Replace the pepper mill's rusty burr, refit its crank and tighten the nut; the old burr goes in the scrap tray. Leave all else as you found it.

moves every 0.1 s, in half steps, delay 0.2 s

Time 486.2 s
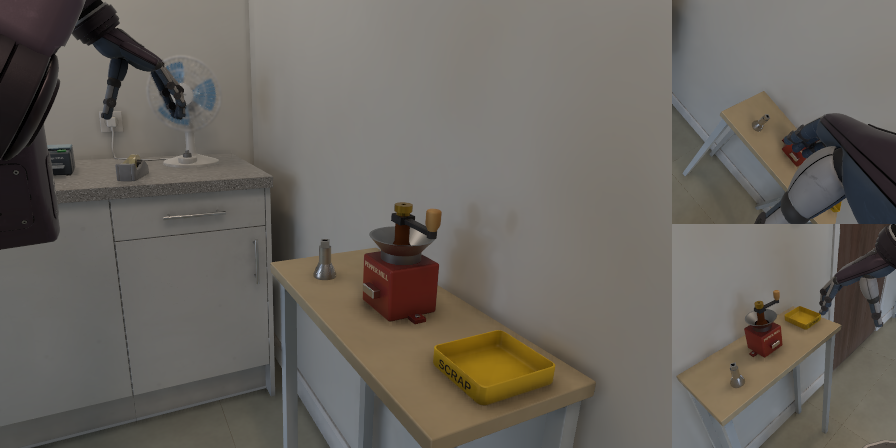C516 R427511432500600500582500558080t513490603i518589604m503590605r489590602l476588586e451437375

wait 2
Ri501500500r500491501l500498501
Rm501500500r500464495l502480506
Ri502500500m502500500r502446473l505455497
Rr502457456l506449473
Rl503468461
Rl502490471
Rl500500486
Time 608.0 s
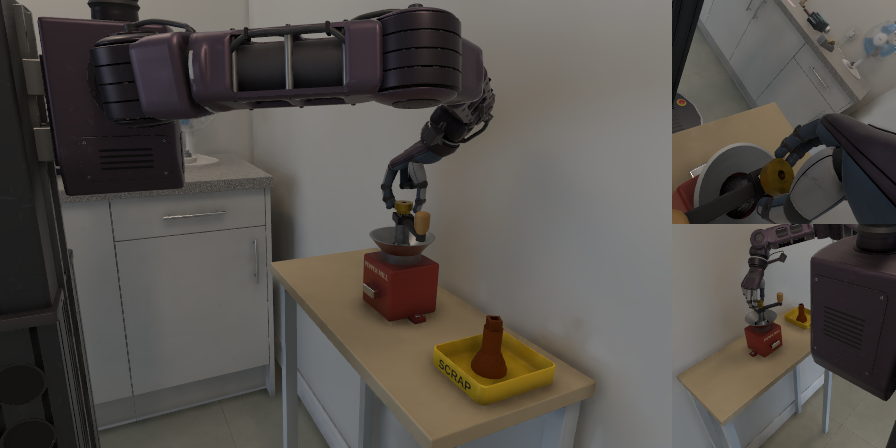C516 R530549449499600500417499556039t512513604i520565605m505565605r492534555l482533550e520494381

R496498499500496497500
hold
R499500501t500502500i500497500m500498500
Rt500505500i500495500m500495500
Ri500495500
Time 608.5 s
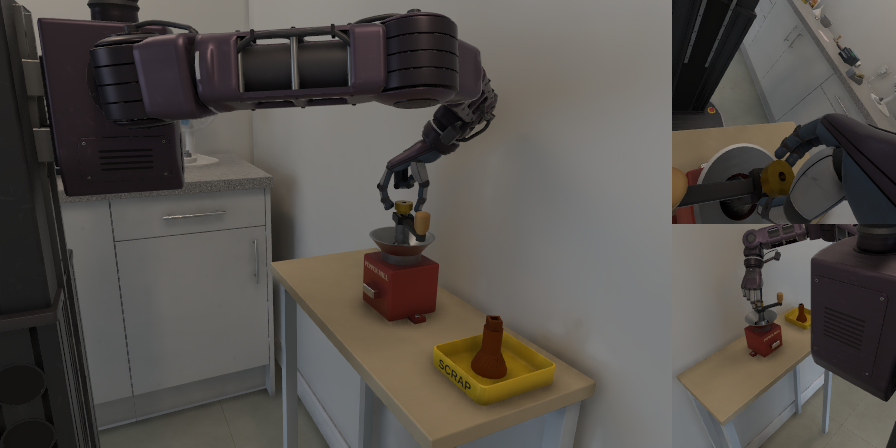C516 R530549448500600500412500548038t512514605i520565605m505565605r492534555l482533550e520494384

Rt500505500i500494500m500495500
Rt500504500i500494500m500495500
Rt500499500i500494500m500495500
Rt500502500i500498500m500499500
Rt501512497i499494498m500496498r500500499l500500499
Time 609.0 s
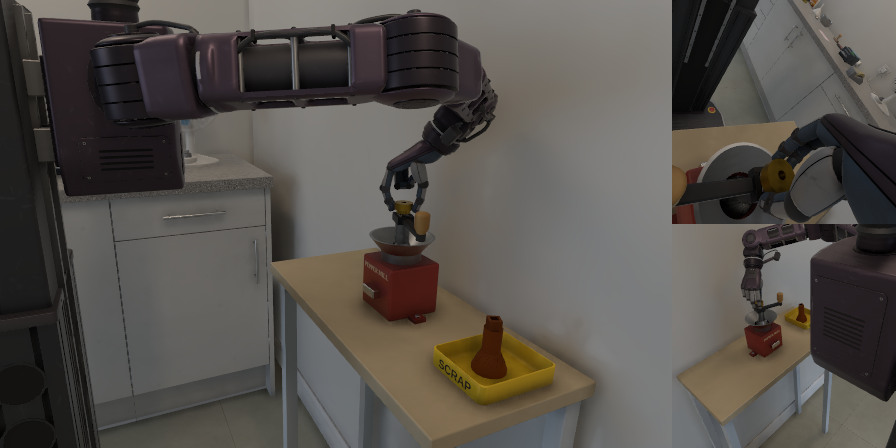C516 R530549449500600500412500548027t512518605i520558606m505558605r492534555l482533550e520494384

Rt502522494i498491497m500493497r500500497l500500498
Rt502525492i498488496m500490496l501500498
R497498500500502500500l501501498
R496498502500532500500i498486496m500489496r500500498l501501498
R496498502500578500500r500500498e488484435
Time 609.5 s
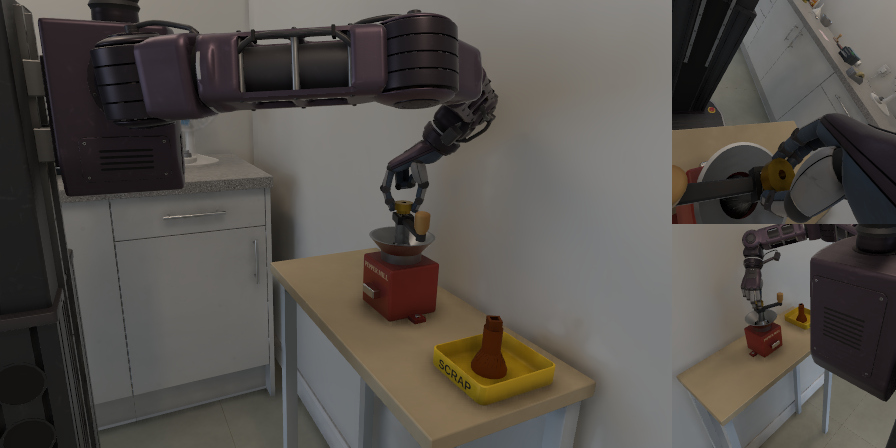C516 R530549448500600500412500548024t513520604i520557605m505557605r492534552l482533548e520494384

R497498500500608500500t503524492r500500498l500500498
R497498500500616500500e475458423
R499498501500604500500r500500498l500500498
R499498501501588499500
R497498503501576499500e481428497
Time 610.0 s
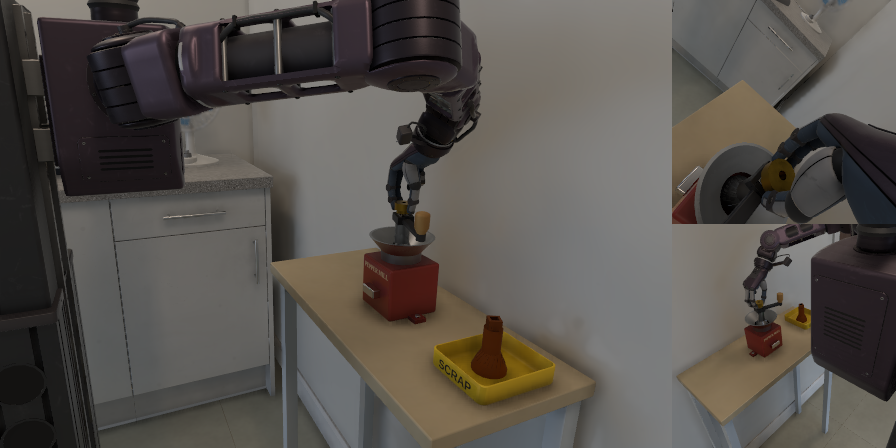C516 R530549448500600499476501597024t511520604i520557605m505557605r492534550l482534545e516486368

R499498501500570500500r500501499l500501499e482420517
R497498500501564501500e487444518
R496498502501560501500e496490499
R496500502500558500500e506530487
R496500502500568500500t507524492r499501499l500500499e514556488
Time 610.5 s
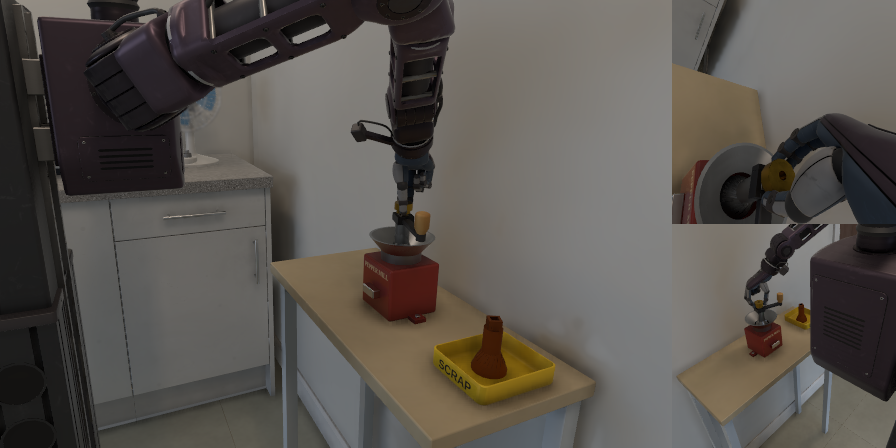C516 R530550448500600500535500594024t510520604i520557605m505557605r492535548l482535544e512473369

R499498501500590500500e519554509
R499498501500610500500
R497498503500618500500e520494582
R496498504500620500500e508452617
R496498504499618499500e490426636
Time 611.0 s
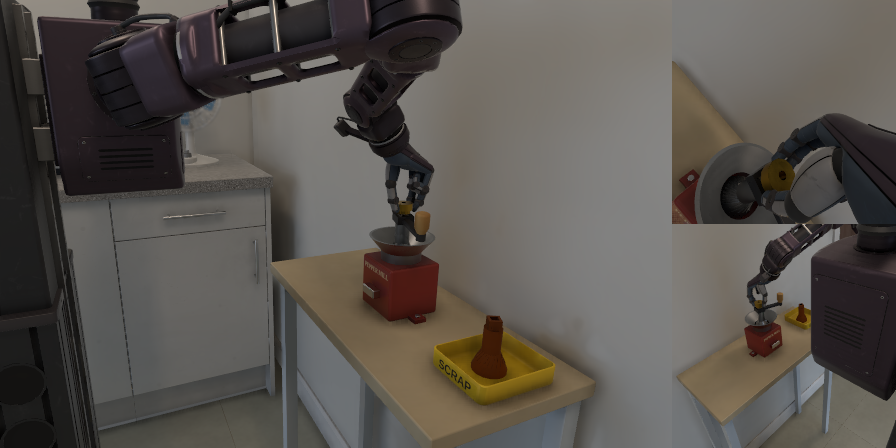C516 R530550448499600501592501540024t512520604i520557606m505557605r491535547l482535543e517481376

R496498502496620499500e472420645
R496498502497620500500e457428641
R497498503499620499500e454450626
R499496501499620499500e459476606
R497496503500604500500e472496577
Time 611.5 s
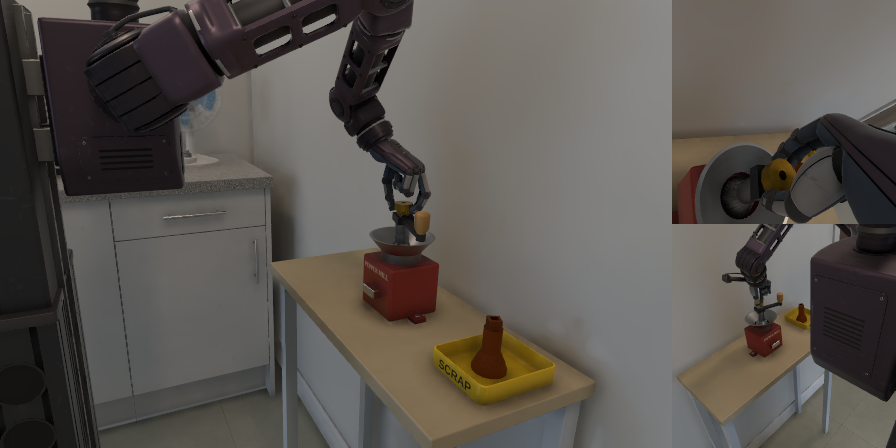C516 R530550448500600501581500441024t512520604i520557606m505557605r491535547l482535543e510464409

R497498503500560500500
R497498503
hold
hold
R497498503499498501500t504515497i499492498m499493498
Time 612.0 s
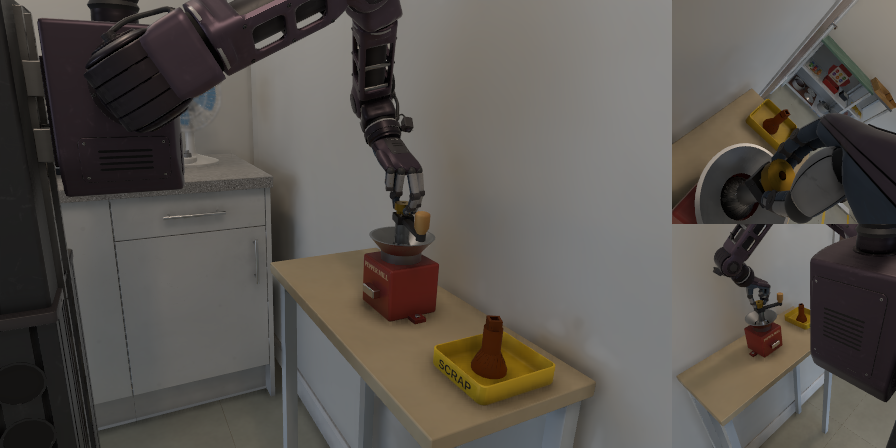C516 R530550448501600500545500411024t511520604i520557606m505557605r491535547l482535543e506463419

R497498503499488501500t501503500i500499500m500499500
R497498503500450503500t500498500i500502500m500502500
R497500503500410503500t500497500i500504500m501504500
R496500502499388501500t500493499i500508499m501507499r500500501l500500501e511482437
R496500502500384500500m500507500r500498503
R496498502500384500500t501497500i500504500m500504500r500499505l501498504e532518389
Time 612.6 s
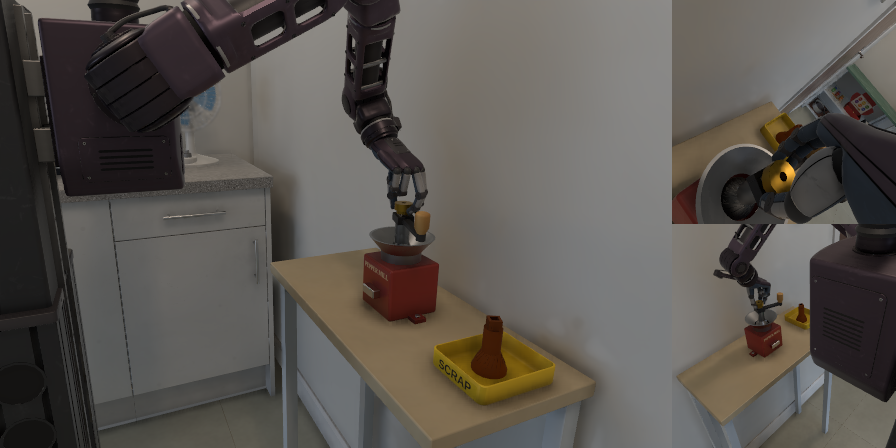C516 R530550448500600500578500438030t512517605i520560606m505560605r491535547l482535543e507460412

R496498502500384500500m500501500r500499503l500499503e545556357
R499500501503384500500r500500502l501499505e541584341
R501500499503384500500r500500502e522594347
R501500499501384499500l501499502e502578372
R500500500499388499500r500500502l500500501
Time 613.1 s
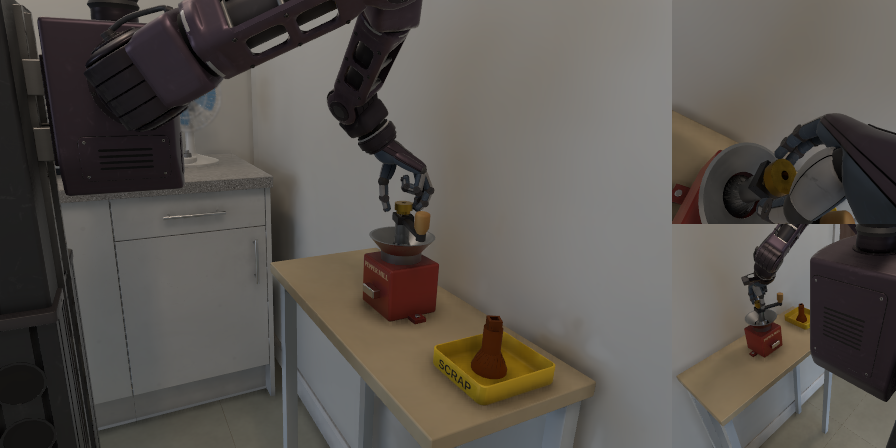C516 R529550449499600500593501536040t512513604i520565605m506566605r491534552l482533548e515473378

R499498501500406500500r500500502l500500501
R500498503503424500500l500500501
R501498501503436500500e497496495
R503498503501436499500r500500501
R501500501499434499500
